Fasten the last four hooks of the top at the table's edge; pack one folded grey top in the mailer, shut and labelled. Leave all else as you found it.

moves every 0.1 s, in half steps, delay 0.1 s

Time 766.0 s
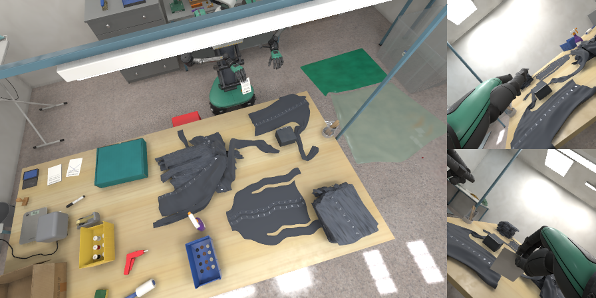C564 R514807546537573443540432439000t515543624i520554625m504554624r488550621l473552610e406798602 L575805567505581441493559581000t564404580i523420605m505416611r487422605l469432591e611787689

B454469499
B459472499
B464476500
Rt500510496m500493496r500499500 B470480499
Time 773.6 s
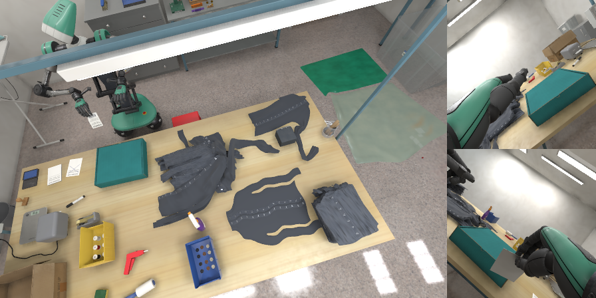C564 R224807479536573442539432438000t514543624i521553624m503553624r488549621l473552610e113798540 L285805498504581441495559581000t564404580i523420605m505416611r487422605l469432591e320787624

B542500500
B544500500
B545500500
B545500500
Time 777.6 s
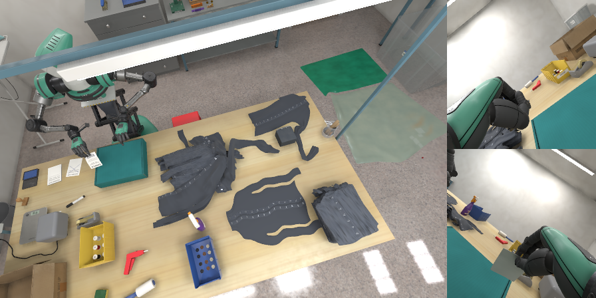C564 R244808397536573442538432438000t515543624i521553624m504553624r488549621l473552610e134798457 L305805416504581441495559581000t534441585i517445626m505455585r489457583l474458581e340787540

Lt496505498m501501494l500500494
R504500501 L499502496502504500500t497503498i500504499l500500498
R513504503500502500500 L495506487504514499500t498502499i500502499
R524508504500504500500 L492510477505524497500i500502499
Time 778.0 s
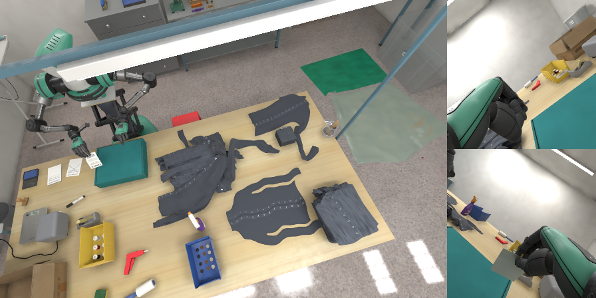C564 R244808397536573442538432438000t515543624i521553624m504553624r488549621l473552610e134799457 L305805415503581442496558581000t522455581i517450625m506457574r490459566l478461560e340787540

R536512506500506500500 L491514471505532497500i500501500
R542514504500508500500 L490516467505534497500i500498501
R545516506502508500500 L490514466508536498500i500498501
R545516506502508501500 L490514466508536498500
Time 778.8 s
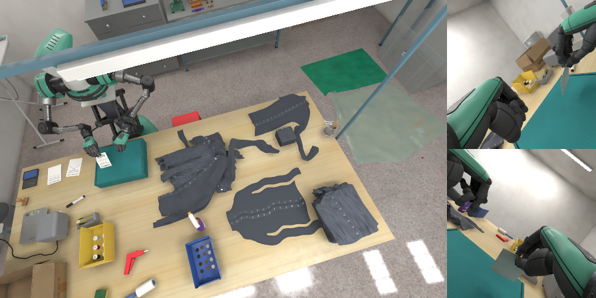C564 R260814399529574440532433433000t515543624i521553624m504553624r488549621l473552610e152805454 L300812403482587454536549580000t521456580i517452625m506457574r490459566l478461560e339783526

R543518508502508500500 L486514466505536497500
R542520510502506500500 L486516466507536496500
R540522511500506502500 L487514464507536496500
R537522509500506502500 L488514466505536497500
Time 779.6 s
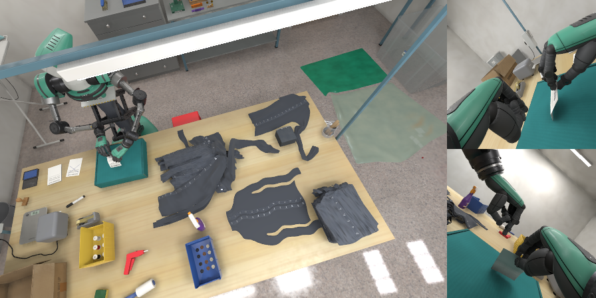C564 R274822402524576439527435429000t515542624i521553624m504553624r488549621l473552610e170809457 L294819391469591474570541559000t521456580i517452625m506457574r490459566l478461560e325790499

R496530524502500501500 L459526502500500500500
R495532522 L459526502
R495536522504500501500 L459530502
R495536520504500501500 L461532501
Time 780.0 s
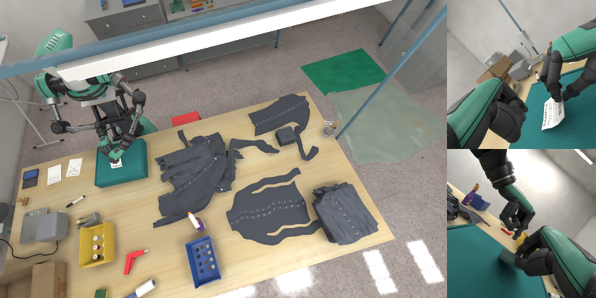C564 R273827406523576440527436429000t515542624i521553624m504553624r488549621l473552610e170811459 L287823391469591474570541559000t521456580i517452625m506457574r490459566l478461560e323791498

R495534520507500502500 L466536506
R496534519507500502500 L469536508
R498532517507500502500 L471538509
R499530513507500502500 L475532506
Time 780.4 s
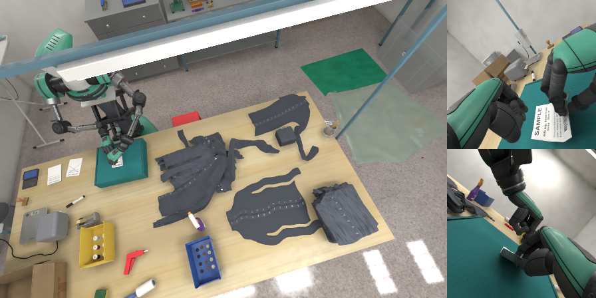C564 R272835410522579443528439426000t515542624i521553624m504553624r488549621l473552610e169814461 L279831392469591474570541559000t521456580i517452625m506457574r490459566l478461560e322795499

Re498500499 L486518503
L496504501
hold
R498500500
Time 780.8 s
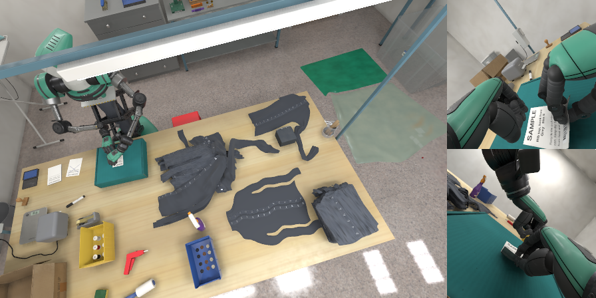C564 R272838412521581445529441424000t515542624i521553624m504553624r488549621l473552610e169815461 L277835393469591474570541559000t521456580i517452625m506457574r490459566l478461560e321797500

hold
L500508502
Rt499512495 L502518501
L502526501
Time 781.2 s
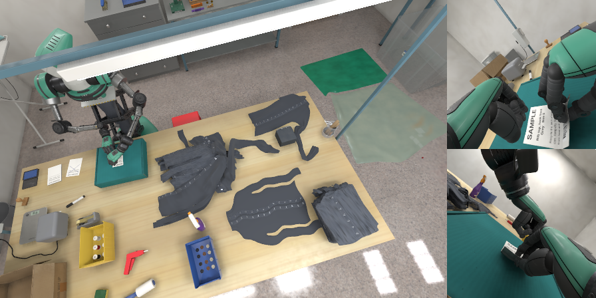C564 R272838412521581445529441424000t515542624i521553624m504553624r488549621l473552610e169815461 L277836393469591474570541559000t521456580i517452625m506457574r490459566l478461560e321797500

L504528501
L502528501
L502526501
L500518502
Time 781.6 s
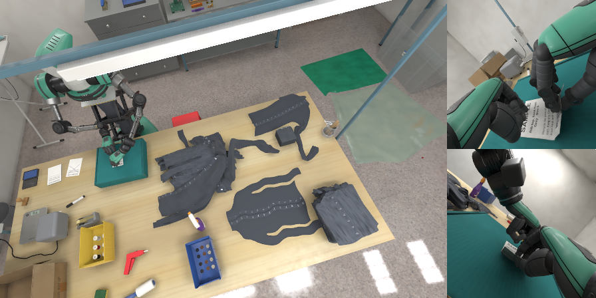C564 R272838412521581445529441424000t515542624i521553624m504553624r488549621l473552610e169815461 L278841393469591474570541559000t521456580i517452625m506457574r490459566l478461560e320800500

hold
Li500501500
hold
Rm501495498r500498499 L500504500
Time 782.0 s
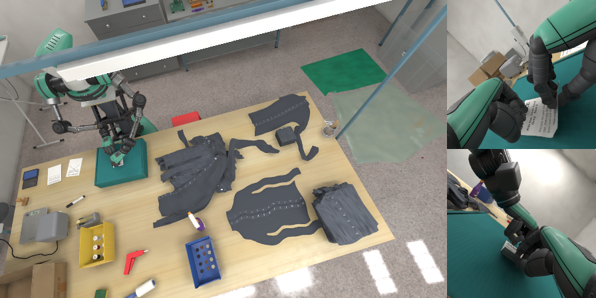C564 R272838411521581445529441424000t514542624i521553624m504552623r488549621l473552610e169815461 L278842393468591474570541559000t521456580i517451625m506457574r490459566l478461560e319800500

Rt500508498i499494498m501497499r500499499
Rt500501500i500499500m500499500r501500500 L500506500i500501500
Rt500499500i500501500m499501500r500501500l500501500 L502508500
Rt500499500i500502500m499502500r500502500l500502500
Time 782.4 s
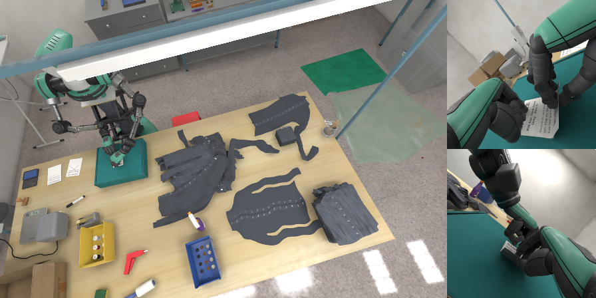C564 R272838412521581445529441424000t514541625i521553625m504552624r488550621l473552610e169815461 L278842393468591474570541559000t521456580i517452625m506457574r490459566l478461560e319800500

Rt500499500i500503500m500503500r500503500l500503500 L502508501
Rt501498500i500503500m500503500r500503500l500503500
Rt501491499i500508500m500508500r500508500l500509500
Rt501485499i500511501m500512501r500513500l500514500 Li500502499
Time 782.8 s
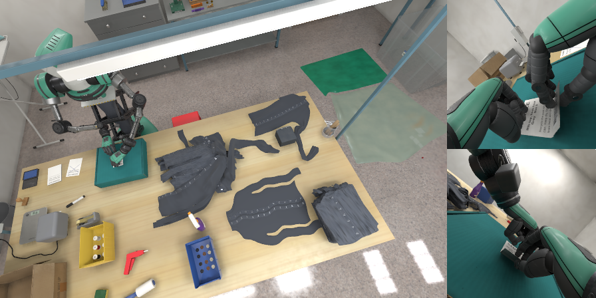C564 R272838412521581445529441424003t514538625i521557624m504555624r488553621l473555610e169815462 L278842393468591474570541559000t521456580i517451625m506457574r490459566l478461560e319801500

Rt501485499i500509501
Rt501488499r500509500 Li500503499
R501496504t500492499m500502501l500503500
Ri500501500 Li500503499
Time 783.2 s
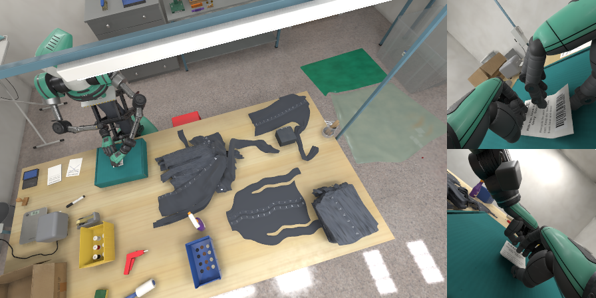C564 R272839411521581445529441425026t516525624i521566625m504566625r488565621l473568610e169815461 L278842393468591474570542559000t521456580i517452625m506457574r490459566l478461560e319801500

R496496519 Li500502499
R487494540 L502508500
R474486552t500502501
R460472549t500505501 Li500503499
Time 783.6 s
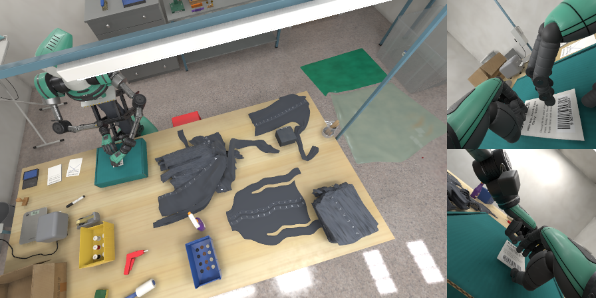C564 R271838416521581445529441425032t515520623i521567625m504567625r488568621l473569610e168815462 L278842393468591474570542559000t521456580i517452624m506457574r490459566l478461560e319801500

R452456539t500506501e455496494
R444442524t500501501i500503500m500503500r500503500l499503500e452486489
R436442509t500494501i500509500m500509500r500509500l499509500e443482487 Li500503499
R431446494t500487500i500514500m500514500r500513500l500512499
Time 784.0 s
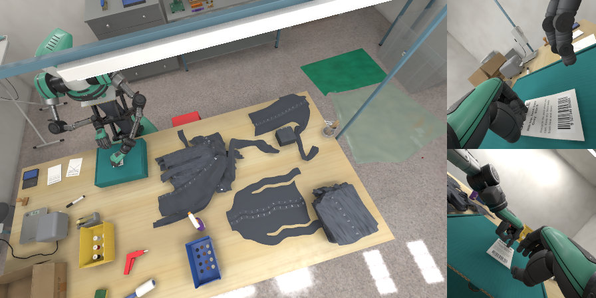C564 R261828424521581445529441425030t515524624i521569625m503569625r488569621l473571610e160815462 L278842393468591474570542559000t521456580i517452624m506457574r490459566l478461560e319801500

R425460481502498501500t500485500i500515500m501515500r500514500l501513500 Li500502499
R423466471r500510500l501508500
R420472468502496501500m500505500e414466500
R420474468l499503500e412460503 Li500503499
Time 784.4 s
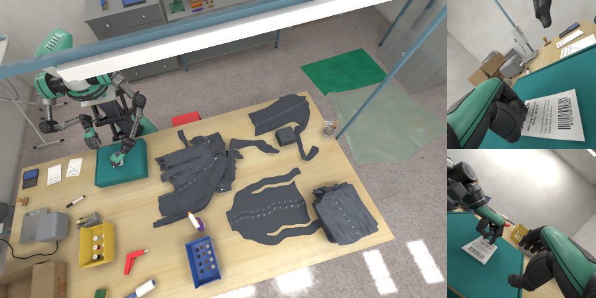C564 R246820420522581446530442424061t515509625i521585625m504585625r488585621l473586610e146811461 L278842393468591473570542559000t521456580i517452624m506457574r490459566l478461560e319801500

R422472466e414456509
R422474466500498500500e416454517
R422472466500496502500 Li500502499
R422474468l500502499
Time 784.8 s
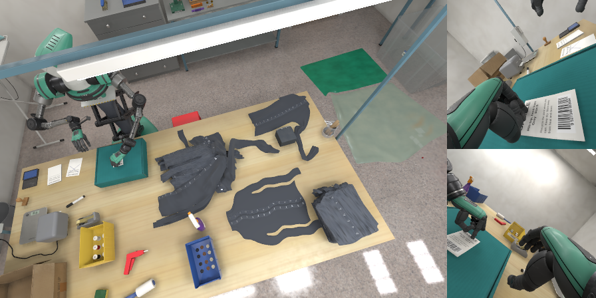C564 R230815414523581447532442425063t515508625i521585625m504585625r488586621l472588609e128803463 L278842393468591473570542559000t521456580i517453624m506457574r490459566l478461560e319800500

R427476470
R436480472502498500500 Li500501499
R458486481 Li499500500
R481492490l499503499 Li499499500
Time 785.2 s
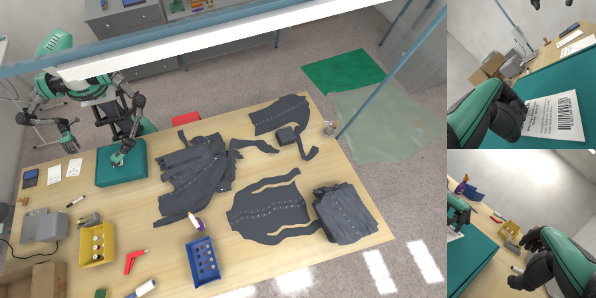C564 R216810408524582448533443425063t515508625i521585625m504585625r488586621l473587610e114793468 L278842393468591473570542559000t521456580i517452624m506457574r490459566l478461560e319801500

hold
Rl499503499 Li500501499
R501502498 Li501506498
L502504500i500502499
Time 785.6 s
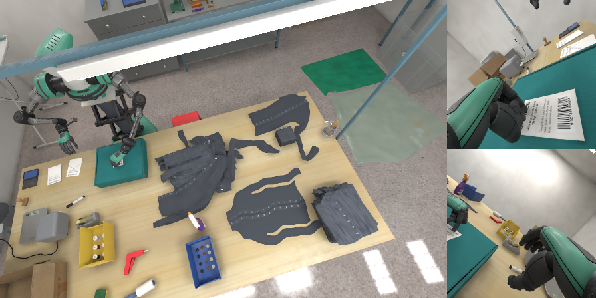C564 R215809408524582448533443425063t515508625i521585625m504585625r488586621l473587610e112791470 L278842393468591474570541559000t521456580i517451624m507457574r490459566l478461560e319801500

L502492500i501508497
L501478504i500505498
L497472515i501506498e522484513
L495478528i499498502
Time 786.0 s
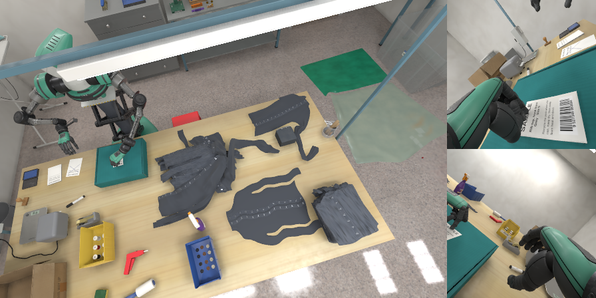C564 R215810408524582448533443425063t515508625i521585625m504585625r488586621l473587610e112791470 L278841393469591474570541559000t521456580i518457622m507457574r490459566l478461560e320800500

L494492536i499496502
L494504534i500498501
L497518521i500498501
L498524509
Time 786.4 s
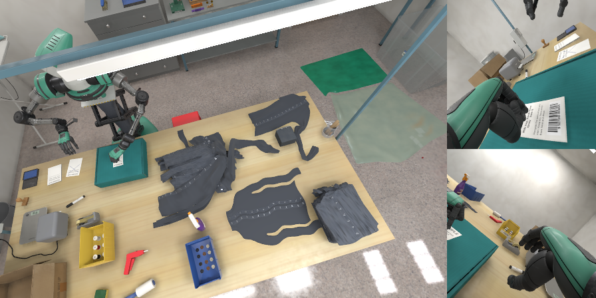C564 R215809408524582448533443425063t515508625i521585625m504585625r488586621l473587610e112791470 L277839400469591474570541559000t521456580i518454624m507457574r490459566l478461560e325798506

L500524500
L500518498
L500512500
hold
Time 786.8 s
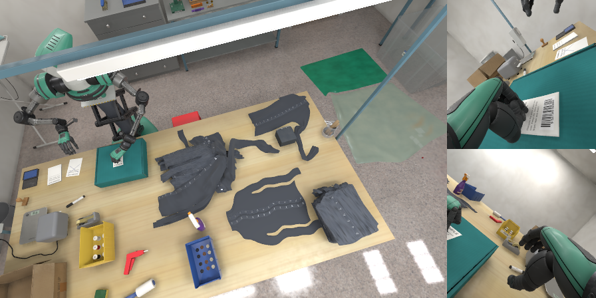C564 R215809408524582448533443425063t515508625i521585625m504585625r488586621l473587610e112791470 L277842400468591474570541559000t521456580i518453624m507457574r490459566l478461560e324800506

Li499499500
L500504500i499499500
L500490500
L499478502i499497501
L497472515i499497501
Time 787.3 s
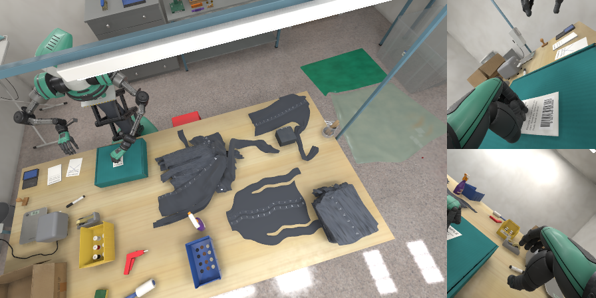C564 R215810408524582448533443425063t515508625i521585625m504585625r488586621l473587610e112791470 L277842400468591474570541559000t521456580i517454624m507457574r490459566l478461560e324800507

L495478528i500498501
L494492534
L494506532i500501500
L495518520
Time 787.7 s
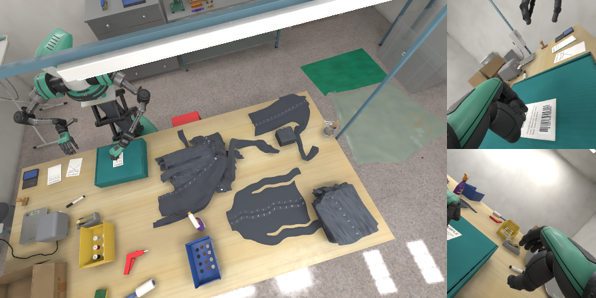C564 R215809408524582448533443425063t515508625i521585625m504585625r488586621l473587610e112791470 L276838405469591474570541559000t521456580i517451625m507457574r490459566l478461560e327799510

L498524509e501502506
L498524500
L500518500
L500512500
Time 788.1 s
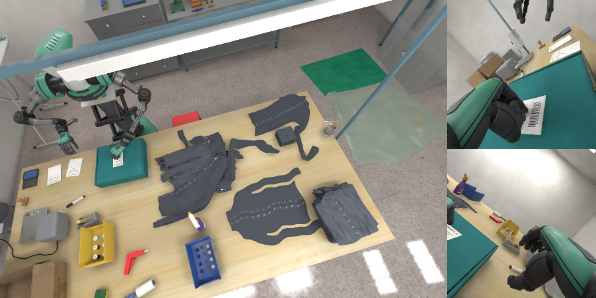C564 R215809408524582448533443425063t515508625i521585625m504585625r488586621l473587610e112791470 L275842407469591474570541559000t521456580i517453624m507457574r490459566l478461560e328799512

hold
hold
L498504500
L498486500
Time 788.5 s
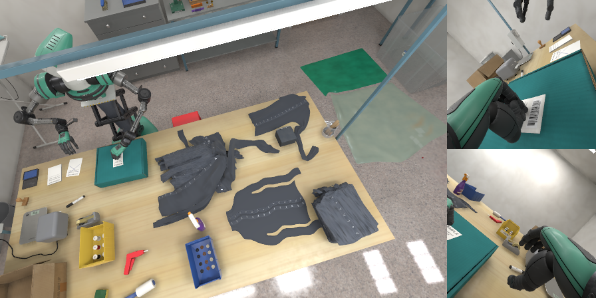C564 R215809408524582448533443425063t515508625i521585625m504585625r488586621l473587610e112791470 L275843407468591473569541559000t521456580i517453624m507457574r490459566l478461560e328800512

L497470505
L495468522
L493484539
L494508534
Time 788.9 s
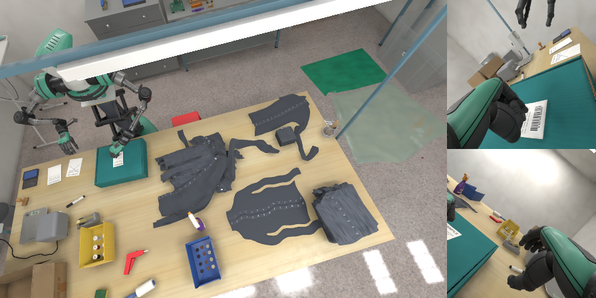C564 R215810408524582448533443425063t515508625i521585625m504585625r488586621l473587610e112791470 L275838410469591474570541559000t521456580i517453624m506457574r490459566l478461560e330798514

L496524519
L498532507
L499526502
L500514500
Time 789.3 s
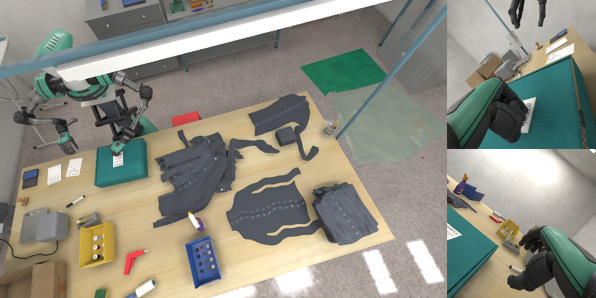C564 R215809408524582448533443425063t515508625i521585625m504585625r488586621l473587610e112791470 L274842413468591474570541559000t521456580i517453624m507457574r490459566l478461560e331799518

hold
R500500500
hold
hold
L500482500
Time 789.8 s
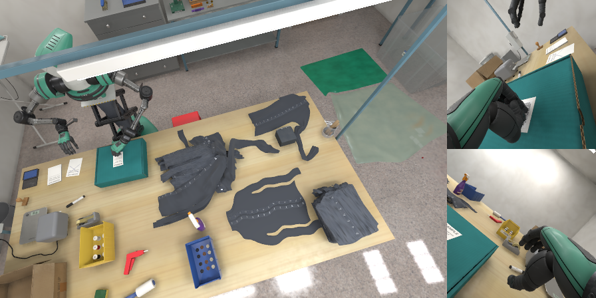C564 R215809408524582448533443425063t515508625i521585625m504585625r488586621l473587610e112791470 L274843414468591473570541559000t521456580i517453624m507457574r490459566l478461560e330799518

L502454501
L515424503498490500500e526458514
L533418508496480501500
L551430514494472501500
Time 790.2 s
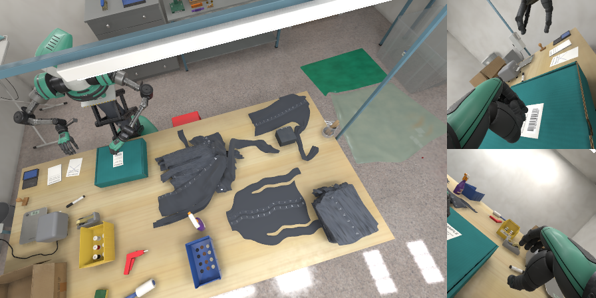C564 R215809407524582448533443425063t515508625i521585625m504585625r488586621l473587610e112791470 L276833414469591472567542561000t521456580i517453624m507457574r490459566l478461560e333795519

L562448518495468503500
L568460516495464503500
L567460514495462503500
L565460515493462504500
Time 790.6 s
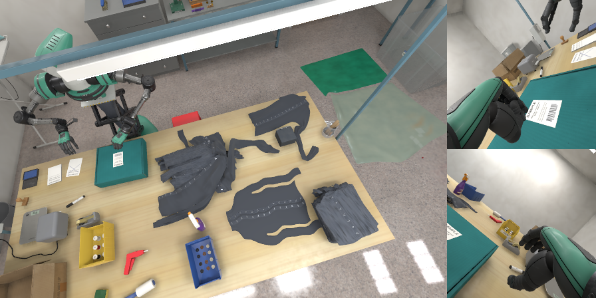C564 R215809408524582448533443425063t515508625i521585625m504585625r488586621l473587610e112791470 L288822416476589462551545573000t521456580i517453624m507457574r490459566l478461560e339786529

L565460515493462504500
L566462517495462503500
L565462515495462503500
L565462515493462504500
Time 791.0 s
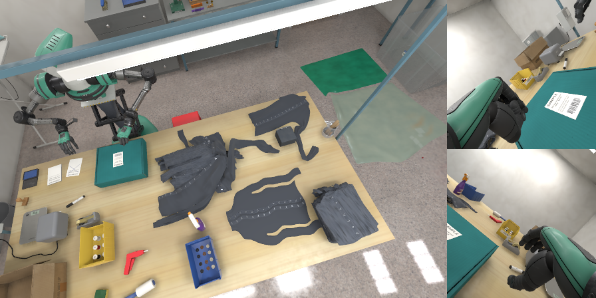C564 R215809408524582448533443425063t515508625i521585625m504585625r488586621l473587610e112791470 L302814419485587453529550582000t521456580i517453624m507457574r490459566l478461560e343777540

L563462513493464504500
L556466511495468503500
L546472509497474503500
L526484506499484502500
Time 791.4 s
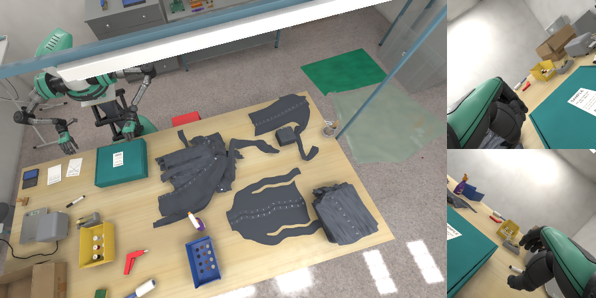C564 R215809408524582448533443425063t515508625i521585625m504585625r488586621l473587610e112791470 L314807421495584446509554584000t521456580i517453624m506457574r490459566l478461560e343771547

L511492502
hold
hold
hold
